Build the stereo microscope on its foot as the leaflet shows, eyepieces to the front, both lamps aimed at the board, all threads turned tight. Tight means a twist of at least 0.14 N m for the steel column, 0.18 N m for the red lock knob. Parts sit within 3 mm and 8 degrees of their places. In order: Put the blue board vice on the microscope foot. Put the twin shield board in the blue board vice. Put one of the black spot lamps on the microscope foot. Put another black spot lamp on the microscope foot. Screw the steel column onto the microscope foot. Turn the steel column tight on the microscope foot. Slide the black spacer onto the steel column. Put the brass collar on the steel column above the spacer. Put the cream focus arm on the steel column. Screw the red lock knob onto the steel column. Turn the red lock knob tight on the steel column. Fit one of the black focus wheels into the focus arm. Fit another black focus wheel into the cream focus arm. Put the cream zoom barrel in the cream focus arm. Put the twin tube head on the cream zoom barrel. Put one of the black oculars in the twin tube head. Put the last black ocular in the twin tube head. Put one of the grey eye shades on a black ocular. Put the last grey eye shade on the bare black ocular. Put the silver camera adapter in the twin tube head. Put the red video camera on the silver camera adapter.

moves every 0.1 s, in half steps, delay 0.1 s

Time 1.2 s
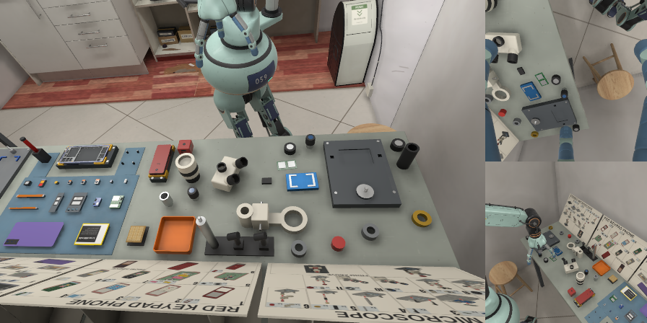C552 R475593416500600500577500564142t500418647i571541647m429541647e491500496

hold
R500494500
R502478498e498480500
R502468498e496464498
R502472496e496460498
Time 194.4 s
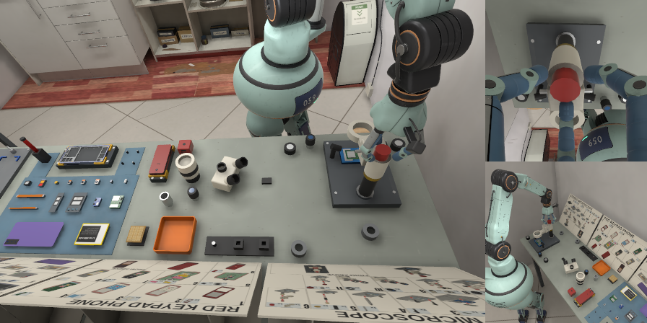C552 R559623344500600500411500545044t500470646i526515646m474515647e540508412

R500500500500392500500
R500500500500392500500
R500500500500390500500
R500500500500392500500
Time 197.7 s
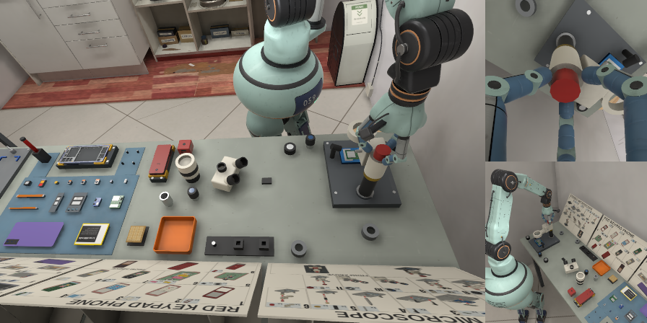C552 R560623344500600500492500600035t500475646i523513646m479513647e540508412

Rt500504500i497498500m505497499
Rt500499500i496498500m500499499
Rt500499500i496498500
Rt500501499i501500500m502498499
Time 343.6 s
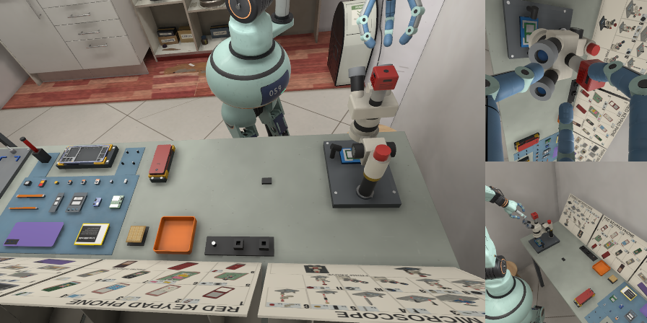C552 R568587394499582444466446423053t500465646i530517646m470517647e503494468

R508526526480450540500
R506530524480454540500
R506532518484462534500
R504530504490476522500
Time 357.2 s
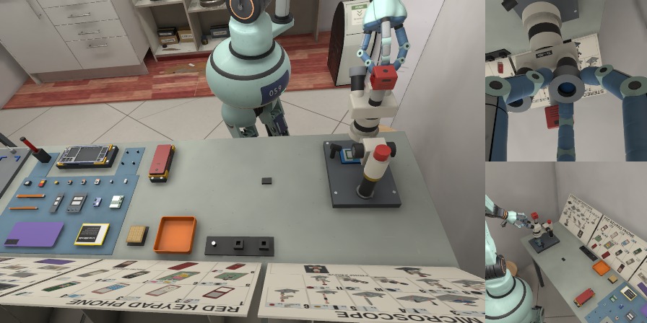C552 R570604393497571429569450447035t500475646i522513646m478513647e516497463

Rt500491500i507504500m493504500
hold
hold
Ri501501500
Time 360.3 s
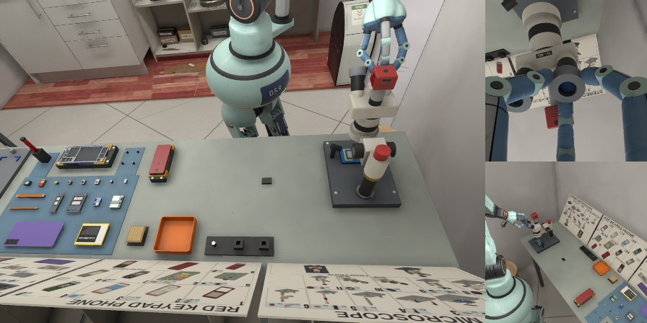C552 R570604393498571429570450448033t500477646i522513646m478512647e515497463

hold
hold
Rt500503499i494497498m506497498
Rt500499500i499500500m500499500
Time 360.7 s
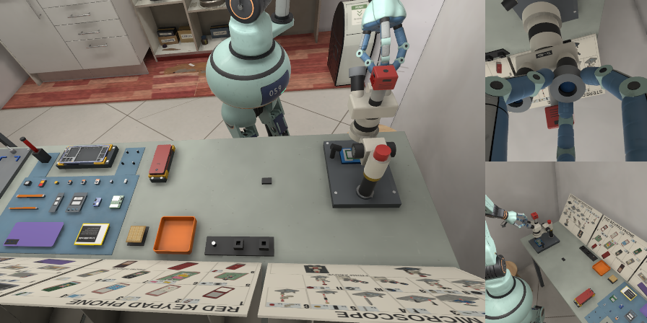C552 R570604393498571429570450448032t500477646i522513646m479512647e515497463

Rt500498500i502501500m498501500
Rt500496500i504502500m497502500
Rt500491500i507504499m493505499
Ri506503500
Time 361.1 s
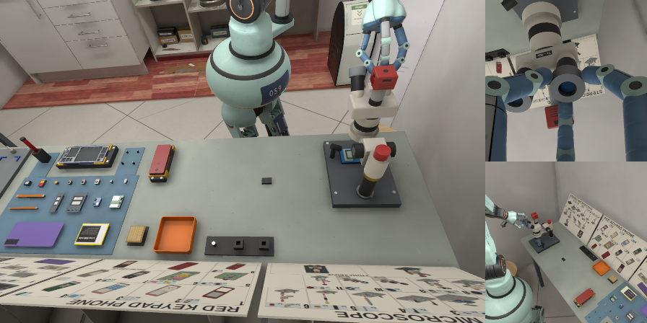C552 R570604393498571429570450448037t500474646i524514647m476513647e515497463

Rm496503500
Ri501501500
hold
hold
R502482518t500487500i511506500m489506500
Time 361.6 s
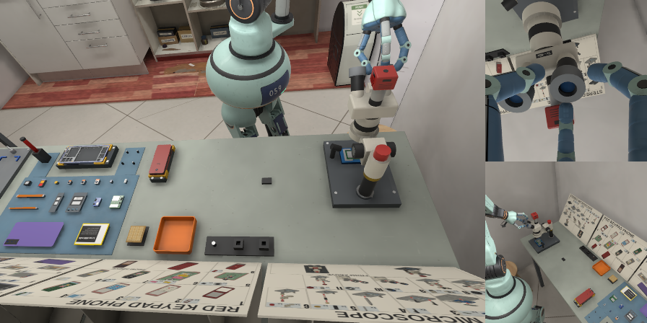C552 R570604393498571429570450448051t500466646i529517646m471517647e515497463

R500466534t500486500i512507500m488507500
R488462528
R476466510
R450468488i502501500
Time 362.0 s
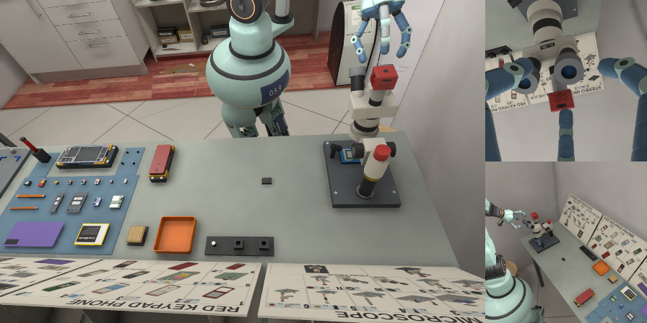C552 R568597398499571429570450449077t500453646i540523646m460523647e510495466

R428466471
R416468459
R414476453
R416488445500500502500
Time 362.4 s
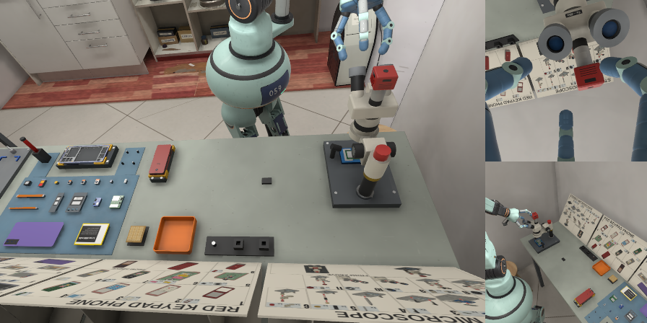C552 R553590391499571430570450449079t500453646i541524646m459524647e496493473

R422498439
R425506435
R427510431
R427514433
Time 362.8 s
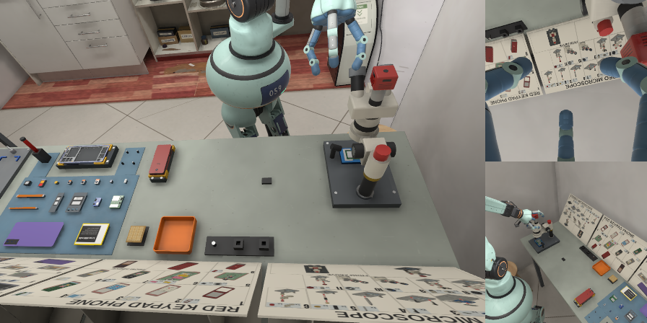C552 R535590378499571430570450449079t500453646i541524646m459524647e493493478

R429514435
R444508450
R458502468
R478500484
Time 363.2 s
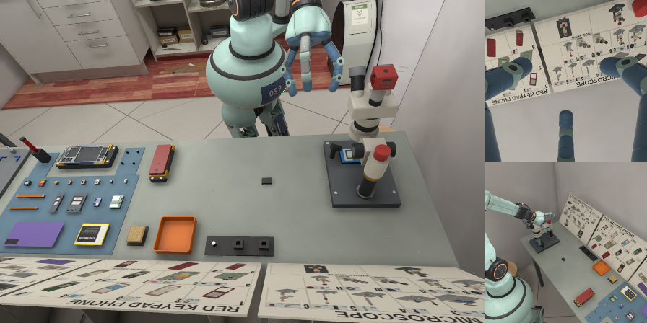C552 R521592366499571430570450448079t500453646i541524646m459524647e498493474

R494500496
hold
hold
hold
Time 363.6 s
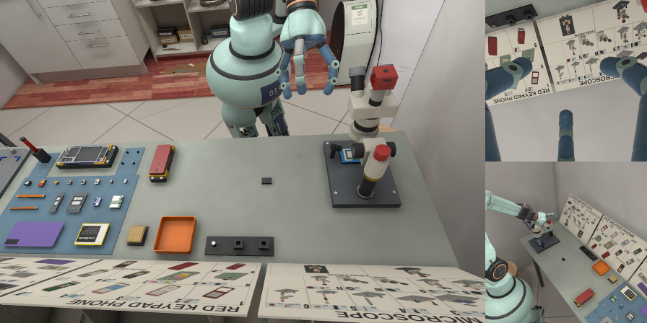C552 R520593365499571430570450449079t500453646i541524646m459524647e498493473

hold
hold
hold
hold
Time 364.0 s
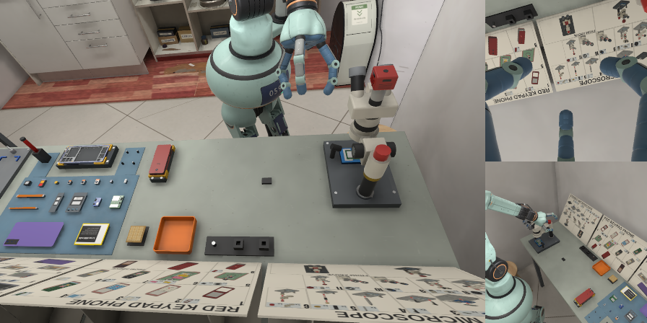C552 R520593365499571430570450448079t500453646i541524646m459524647e498493473

hold
hold
hold
hold
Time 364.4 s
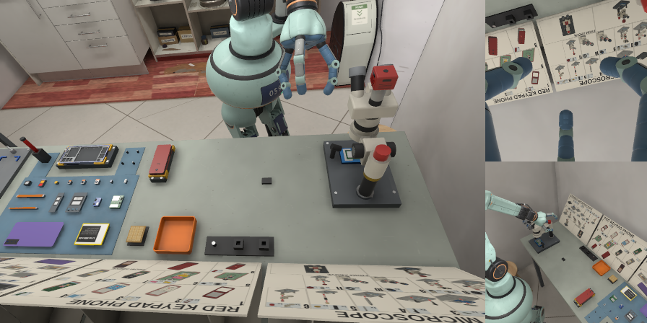C552 R520593365499571430570450448079t500453646i541524646m459524647e498493473

done
